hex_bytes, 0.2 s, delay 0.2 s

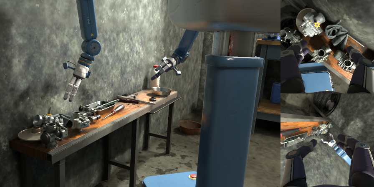R 95 236 1444, -61 39 -69, 35 -65 -67, 53, tips 0 -36 146, 12 35 146, -12 34 146. L -291 313 1207, -34 92 -19, -9 17 98, 104, tips 0 61 146, 12 -60 147, -12 -60 147. Camera 460, 1 23 97, 100 -5 0

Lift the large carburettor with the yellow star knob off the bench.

80080080080080080092E80080080080080080080080080082B6FE8AC7FF87AAF62CF800800800800800800800800800
